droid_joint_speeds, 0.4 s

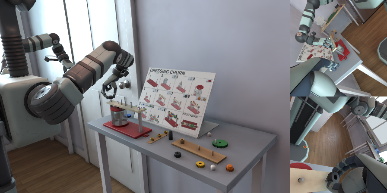R joints 120 -6 39 59 -21 -79 -90, 474 70 154, 0 0 -100, -77 64 0, 20, tips 13 23 104, 20 55 105, 5 55 105, -8 36 47. L joints 158 55 27 81 75 -67 -149, 419 381 228, -1 -1 -100, -17 98 -1, 81, tips 12 11 103, 20 -90 104, 5 -89 105, -8 -34 55. Torso joints 680. Base. Camera -184 -902 469, 66 70 -27, 72 -69 -7

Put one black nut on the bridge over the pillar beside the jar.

[-0.01, -0.01, -0.02, 0.01, -0.01, 0.03, -0.01, 0.94, 0.000, 0.000, 0.000, 0.000, 0.000, 0.000, 0.000, 0.000, 0.000, 0.000, 0.000, 0.000, 0.00, 0.00, 0.00, 0.00, 0.00, 0.00, 0.00, 0.00, 0.000, 0.000, 0.000, 0.000, 0.000, 0.000, 0.000, 0.000, 0.000, 0.000, 0.000, 0.000, 0.000, 0.000, 0.000, 0.000]
